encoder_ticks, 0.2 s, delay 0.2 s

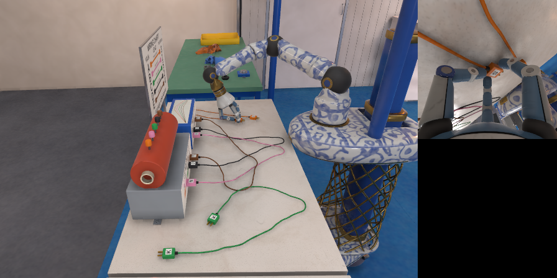R joints 58 73 67 87 -58 94 -157, 447 -163 861, -45 5 -89, -89 4 45, 27, tips 0 -10 133, 27 16 147, -20 11 147. Torso joints 540. Base. Camera 540 1116 1500, 3 -86 -50, -100 -1 -4
2708,2877,2816,3034,1390,3113,258,27,0,-10,133,27,16,147,-20,11,147,540,0,0,2048

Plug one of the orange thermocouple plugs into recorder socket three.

2708,2877,2816,3034,1390,3113,258,2,0,-10,133,7,4,140,3,0,135,540,0,0,2048
